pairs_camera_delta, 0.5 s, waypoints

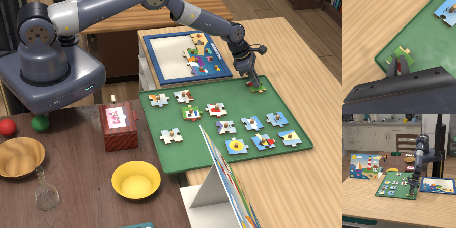R 317 -118 1631, 47 74 49, -25 64 -73, 11. Base. Camera 1011, 3 -75 -66

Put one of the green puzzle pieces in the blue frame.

position x=-17 y=-32 z=-33 rotation rx=-0.2 ry=+6.7 rz=+5.9 grip=-11 | base forward=+0 left=+0 turn_left=+0.0
